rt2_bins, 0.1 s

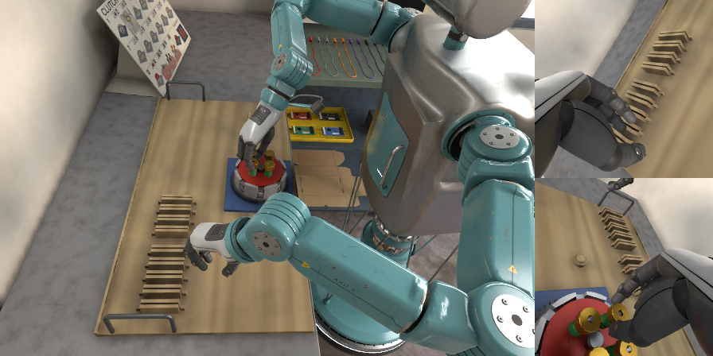R 466 59 964, 1 4 -100, 75 67 3, 7, tips 8 30 124, 22 62 125, 6 44 74. L 539 338 975, 0 1 -100, -90 44 0, 25, tips 15 -27 124, 24 -67 125, 6 -67 125. Base. Camera 508 676 1552, -9 -69 -72, -100 4 8

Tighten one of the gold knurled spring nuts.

0 128 128 128 127 128 128 255 129 128 128 127 128 128 128 128 128 128 128 128 128 128 128 187 128 128 128 128 128 128 128 128 128 128 128 128
